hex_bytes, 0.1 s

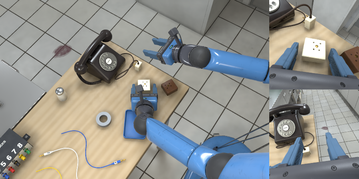R 35 981 668, -73 46 51, 57 0 82, 54. L 5 1084 542, 0 50 87, 100 0 0, 72. Camera 1104, -3 90 44, 100 3 0

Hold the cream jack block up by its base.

8008008008008008006CF800800800800800800A8D
